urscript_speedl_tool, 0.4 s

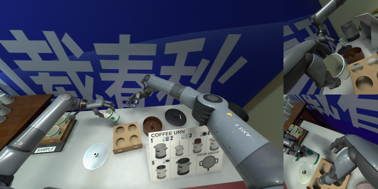R -76 494 456, -54 46 -71, -50 51 71, 80, tips 16 -2 124, 28 95 125, 6 95 125, -13 40 67. L -222 499 394, 50 87 4, -81 48 -34, 66, tips 16 -6 123, 27 -89 124, 6 -88 125, -13 -41 63. Base. Camera 708, 0 66 75, 100 0 0

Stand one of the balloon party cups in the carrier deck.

speedl(in_tool([-0.101, -0.099, -0.201, -0.17, -0.38, 0.45]), a=5) # right
rq_move(37) # right
set_thumb([-0.001, -0.004, 0.000]) # right
set_index([0.001, 0.004, 0.000]) # right
set_middle([0.000, 0.002, 0.000]) # right
set_ring([0.000, 0.000, 0.000]) # right
speedl(in_tool([0.043, -0.007, 0.065, -0.62, -0.17, -0.06]), a=5) # left
rq_move(85) # left
set_thumb([0.002, 0.001, 0.002]) # left
set_index([0.000, 0.001, 0.002]) # left
set_middle([0.000, 0.000, 0.000]) # left
set_ring([0.000, 0.000, 0.000]) # left
set_base([0.000, 0.000, 0.000])
